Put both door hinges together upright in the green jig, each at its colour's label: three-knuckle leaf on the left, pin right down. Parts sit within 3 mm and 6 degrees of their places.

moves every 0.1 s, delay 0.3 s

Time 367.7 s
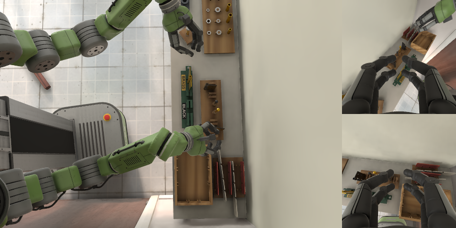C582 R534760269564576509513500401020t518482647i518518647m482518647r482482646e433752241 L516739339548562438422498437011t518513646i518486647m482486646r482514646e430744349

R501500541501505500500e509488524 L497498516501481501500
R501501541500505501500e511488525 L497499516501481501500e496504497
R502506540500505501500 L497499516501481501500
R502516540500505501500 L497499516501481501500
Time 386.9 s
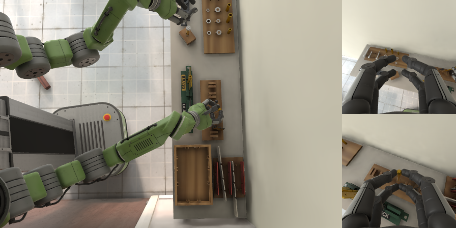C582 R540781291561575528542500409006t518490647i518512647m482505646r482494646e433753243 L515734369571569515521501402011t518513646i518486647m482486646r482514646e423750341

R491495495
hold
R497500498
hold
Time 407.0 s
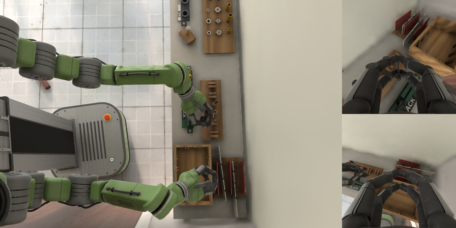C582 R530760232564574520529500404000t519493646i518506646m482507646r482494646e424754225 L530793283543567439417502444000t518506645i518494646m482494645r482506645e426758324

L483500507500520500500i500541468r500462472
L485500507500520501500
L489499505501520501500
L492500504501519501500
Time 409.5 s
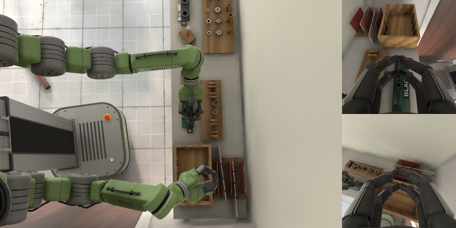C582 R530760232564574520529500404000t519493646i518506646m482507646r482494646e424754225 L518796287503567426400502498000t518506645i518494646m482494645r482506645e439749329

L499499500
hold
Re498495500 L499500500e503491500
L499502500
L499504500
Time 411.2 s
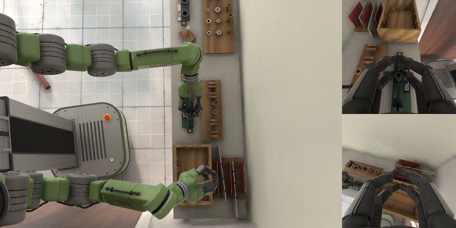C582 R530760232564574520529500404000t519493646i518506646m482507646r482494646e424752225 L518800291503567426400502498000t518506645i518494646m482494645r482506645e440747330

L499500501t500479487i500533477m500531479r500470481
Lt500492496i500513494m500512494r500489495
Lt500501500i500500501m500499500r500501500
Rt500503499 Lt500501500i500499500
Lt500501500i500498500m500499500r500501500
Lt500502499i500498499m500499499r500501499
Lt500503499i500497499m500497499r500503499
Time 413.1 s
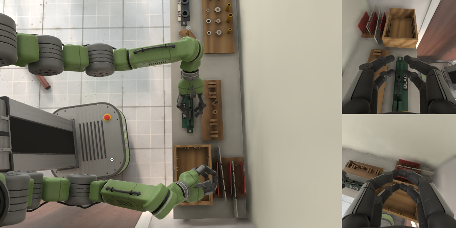C582 R530760232564574520529500404000t519493646i518506646m482507646r482494646e424752225 L519784292507567426400501492019t519518647i518482646m482483647r482518647e437747330

L511458507501481501500
L511460507501482501500
L511467507501482501500
L512477507501481501500
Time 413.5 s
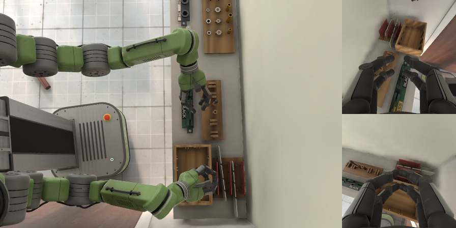C582 R530760232564574520529500404000t519493646i518506646m482507646r482494646e424752225 L524766295525569432406500466019t519518647i518482646m482482646r482518647e435746330

L512492507501481501500
L511508508501482501500
L511522508501482501500
L511531507502481501500
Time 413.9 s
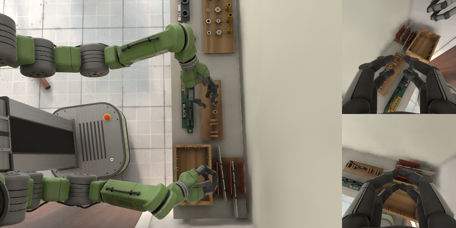C582 R530760232564574520529500404000t519493646i518506646m482507646r482494646e424752225 L530757298541571442419499442019t519518647i518482646m482482646r482518647e434745329

L511535507502481501500
L511535507501481501500
L509536505501482501500
L507535504502484500500
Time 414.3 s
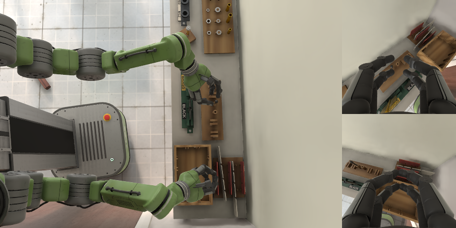C582 R530760232564574519529500404000t519493646i518506646m482507646r482494646e424752225 L536769302553573457438499422019t519518647i518482646m482482646r482518647e430749326

L503530502502489500500
L500524501501495500500
L499516500
L499510501
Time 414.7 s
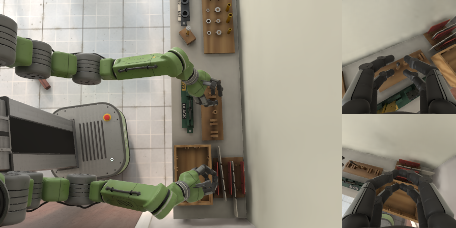C582 R530760232564574519529500404000t519493646i518506646m482507646r482494646e424752225 L539783304560575471456500410019t519518647i518482646m482482646r482518647e426753324

hold
L499501500
hold
hold
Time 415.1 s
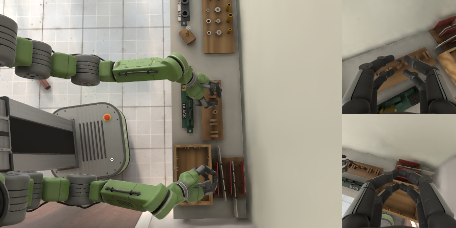C582 R530760232564574520529500404000t519493646i518506646m482507646r482494646e424752225 L539788304560575472457500410019t519518647i518482646m482482646r482518647e425754324

L499501499500499499500
L499504499
L499511499
L499516500
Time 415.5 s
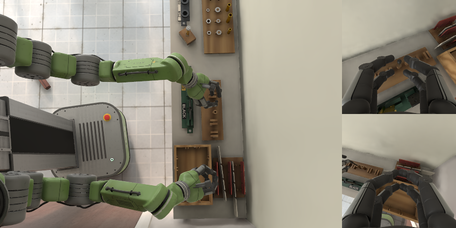C582 R530760232564574520529500404000t519493646i518506646m482507646r482494646e424752225 L539789304561574472458500409019t519518647i518482646m482482646r482518647e425755324

L499514500
L499509501
hold
hold
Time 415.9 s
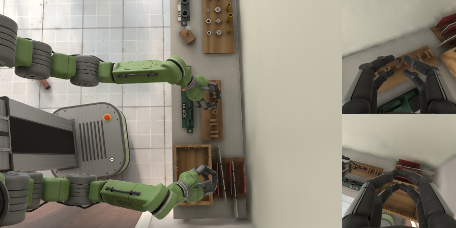C582 R530760232564574520529500404000t519493646i518506646m482507646r482494646e424752225 L540794304561574472458501409019t519518647i518482646m482482646r482518647e424756324

hold
Lt500495500i500505500m500505500r500495500
hold
Lt500495500i500505500r500495500
Rr500503498 Lt500495500i500505500m500505500r500495500
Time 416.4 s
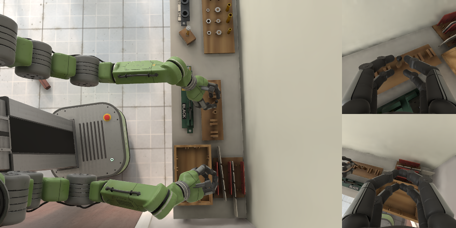C582 R530760232564574520529500404000t519493646i518506646m482507646r482494646e424752225 L539796304561574472458501409018t519517647i518483647m482483646r482517647e424756324

Lt500495500i500505500m500505500r500495500
Lt500500499i500500499m500505500r500495500
Lt500501499i500500499m500505500r500495500
L499500500m500505500r500495500
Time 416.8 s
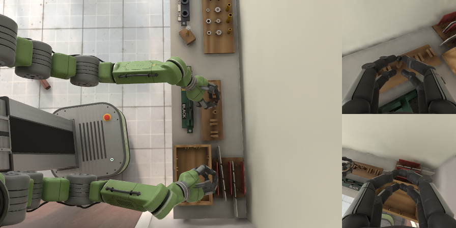C582 R530760232564574520529500404000t519493646i518506646m482507646r482494646e424752225 L540796304561574472458501409009t519512647i518487647m482489647r482511647e424756324

Lt500497499i500503499m500502499r500498499
Lt500493498i500510497m500507496r500492496
Lt500489496i500516494m500513493r500487493
Lt500488495i500518492m500515492r500485492
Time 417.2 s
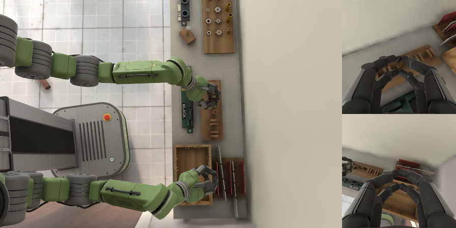C582 R530760232564574520529500404000t519493646i518506646m482507646r482494646e424752225 L540796304561574472458501409009t519512646i518487647m482493647r482507647e424756324

L499494500m500514493
L499486500
Re501499500 L499478500e504500500
L499472500i500516493
L497472501
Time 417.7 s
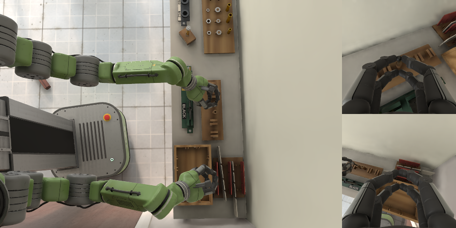C582 R530760232564574520529500404000t519493646i518506646m482507646r482494646e424752225 L540794304561574472458501409007t519511646i518488646m482494645r482505646e424756324

Rr500504499 L493478503
L490488504
L491495504
L494498503
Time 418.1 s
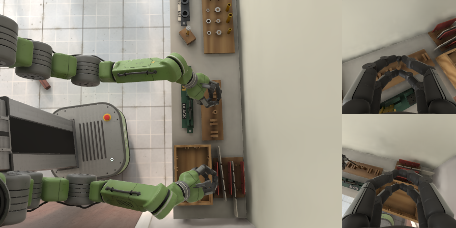C582 R530760232564574520529500404000t519493646i518506646m482507646r482494646e424752225 L539784304561574472458501409007t519511646i518488646m482494645r482505646e425755324

hold
hold
hold
hold
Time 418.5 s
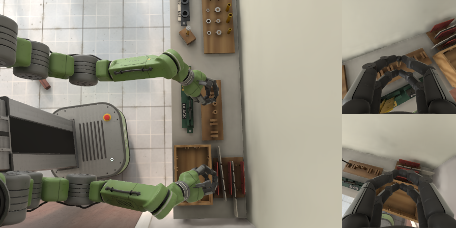C582 R530760232564574520529500404000t519493646i518506646m482507646r482494646e424752225 L536782305561574472458501409007t519511646i518488646m482494645r482505646e423756324

L496492499
L491486498
L484485495499500500500
L478488492
L471492489
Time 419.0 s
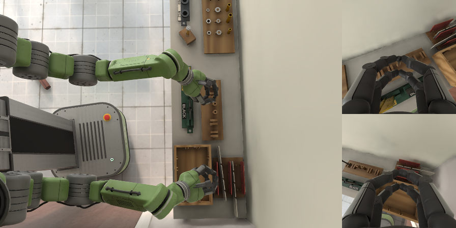C582 R530760232564574520529500404000t519493646i518506646m482507646r482494646e424752225 L535779305561574472458501409007t519511646i518488646m482494645r482505646e422756324

L466497488
L466500488
L470500489
L477500492500501501500
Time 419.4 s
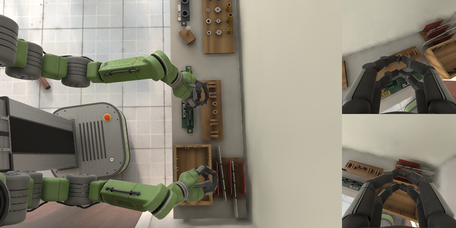C582 R530760232564574520529500404000t519493646i518506646m482507646r482494646e424752225 L523776300561574472458500409007t519511646i518488646m482494645r482505646e413758323

L484500494
L491500497
hold
hold
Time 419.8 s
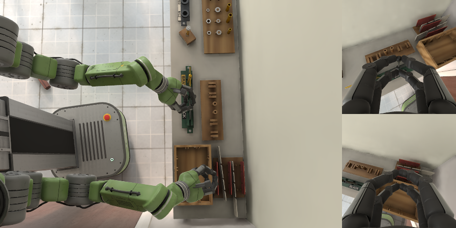C582 R530760232564574520529500404000t519493646i518506646m482507646r482494646e424752225 L513776297561574472458500409007t519511646i518488646m482494645r482505646e405760323

hold
hold
hold
hold
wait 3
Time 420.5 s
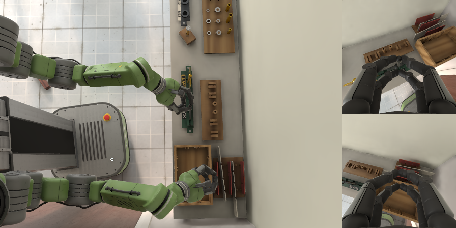C582 R530760232564574520529500404000t519493646i518506646m482507646r482494646e424752225 L512776297560574471458500409007t519511646i518488646m482494645r482505646e404760323

hold
L500500501t500481490i500527486m500524486r500476485
L502500503t500471483i500539474m500536474r500464473
L504500504t500470481i500541471m500538471r500462470
L504500503i500541471
L502501502
L499503501
L498504501
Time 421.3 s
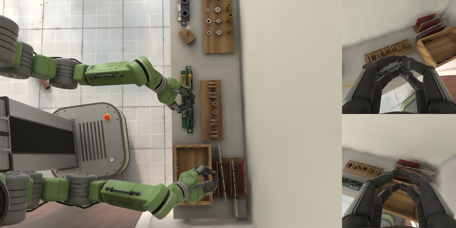C582 R530760232564574520529500404000t519493646i518506646m482507646r482494646e424752225 L514776298560574471457500409005t519509646i518488646m482495645r482505645e406760323

L499505500
L499505500
L499504500
hold
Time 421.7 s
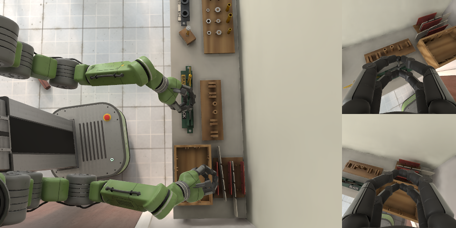C582 R530760232564574520529500404000t519493646i518506646m482507646r482494646e424752225 L514778298560574471458500409005t519509646i518488646m482495645r482505645e405760323

hold
hold
L499502500
L499503500
L499504500
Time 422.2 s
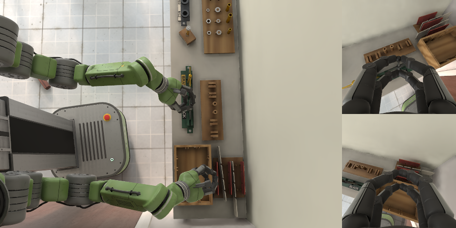C582 R530760232564574520529500404000t519493646i518506646m482507646r482494646e424752225 L514779298561574471458500409005t519509646i518488646m482495645r482505645e405761323

Lt500478487i500534480m500530480r500470480
L498503500t500492497i500513495m500511495r500489495
Lt500501500i500500501m500499500r500501500
Lt500501500i500499500
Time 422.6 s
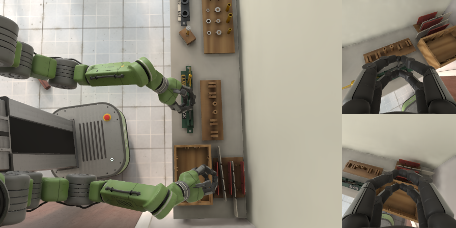C582 R530760232564574520529500404000t519493646i518506646m482507646r482494646e424752225 L514779298561574471458500409005t519509646i518488646m482495645r482505645e405761323

Lt500501500i500498500m500499500r500501500
Lt500501499i500498499m500499499r500501499
Lt500505500i500495500m500493500r500507500
Lt500507500i500494500m500491501r500509501
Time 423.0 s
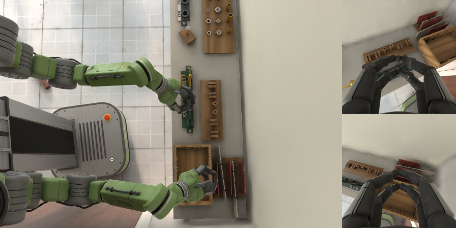C582 R530760232564574520529500404000t519493646i518506646m482507646r482494646e424752225 L514780298560574471458500409010t519512646i518486647m482493646r482507646e404761323

Li500497500m500491501r500509501
Lt500502501
L500498501499500499500i500501500
L499494501498500497500
